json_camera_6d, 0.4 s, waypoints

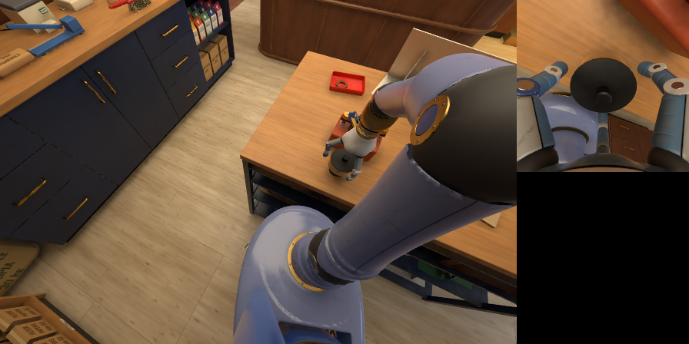R 288 -37 636, -1 48 88, 89 41 -21, 107, tips 0 -62 147, 53 31 147, -53 31 147. Base. Head 8 62. Camera 628, 0 -47 -88
{"arm": {"position": [0.288, -0.037, 0.636], "rotation": [0.459, -0.780, 0.425, 0.889, 0.406, -0.214], "gripper": 0.107, "thumb": [0.000, -0.062, 0.147], "index": [0.053, 0.031, 0.147], "middle": [-0.053, 0.031, 0.147]}, "base": [0.000, 0.000, 0.000], "head": [0.138, 1.081]}

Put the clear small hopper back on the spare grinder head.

{"arm": {"position": [0.288, -0.034, 0.642], "rotation": [0.462, -0.782, 0.419, 0.887, 0.409, -0.213], "gripper": 0.107, "thumb": [0.000, -0.062, 0.147], "index": [0.053, 0.031, 0.147], "middle": [-0.053, 0.031, 0.147]}, "base": [0.000, 0.000, 0.000], "head": [0.135, 1.080]}
